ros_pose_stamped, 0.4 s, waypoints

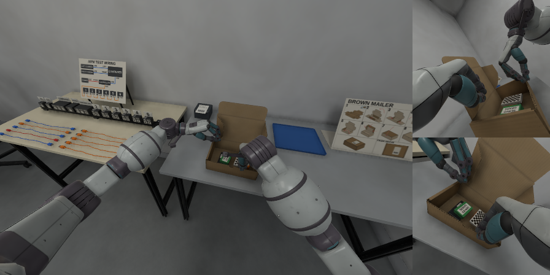R 665 -40 94, 1 0 -100, 100 0 1, 0, tips 20 48 153, 31 62 155, 6 60 153. L 778 103 139, 21 -73 -65, -18 62 -76, 0, tips 20 -49 152, 30 -64 155, 6 -62 153. Base. Camera 202 20 655, 73 18 -66, 24 -97 0
right_pose: {position: {x: 0.6654, y: -0.0398, z: 0.0940}, orientation: {x: 0.706, y: 0.708, z: 0.002, w: 0.002}}
right_gripper: {position: 0.0000}
right_thumb: {thumb_x: 0.0205, thumb_y: 0.0484, thumb_z: 0.1535}
right_index: {index_x: 0.0305, index_y: 0.0615, index_z: 0.1546}
right_middle: {middle_x: 0.0062, middle_y: 0.0599, middle_z: 0.1527}
left_pose: {position: {x: 0.7775, y: 0.1032, z: 0.1388}, orientation: {x: -0.129, y: 0.898, z: -0.416, w: 0.058}}
left_gripper: {position: 0.0000}
left_thumb: {thumb_x: 0.0204, thumb_y: -0.0491, thumb_z: 0.1524}
left_index: {index_x: 0.0299, index_y: -0.0639, index_z: 0.1547}
left_middle: {middle_x: 0.0058, middle_y: -0.0616, middle_z: 0.1530}
base: {forward: 0.0000, left: 0.0000, turn_left: 0.000}

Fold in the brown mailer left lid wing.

right_pose: {position: {x: 0.6645, y: -0.0398, z: 0.0841}, orientation: {x: 0.706, y: 0.708, z: 0.001, w: -0.001}}
right_thumb: {thumb_x: 0.0218, thumb_y: 0.0555, thumb_z: 0.1516}
right_index: {index_x: 0.0300, index_y: 0.0572, index_z: 0.1532}
right_middle: {middle_x: 0.0063, middle_y: 0.0598, middle_z: 0.1535}
left_pose: {position: {x: 0.7941, y: 0.0884, z: 0.1382}, orientation: {x: -0.128, y: 0.898, z: -0.416, w: 0.058}}
left_thumb: {thumb_x: 0.0214, thumb_y: -0.0510, thumb_z: 0.1524}
left_index: {index_x: 0.0298, index_y: -0.0623, index_z: 0.1541}
left_middle: {middle_x: 0.0057, middle_y: -0.0633, middle_z: 0.1538}
base: {forward: -0.0001, left: 0.0000, turn_left: 0.000}
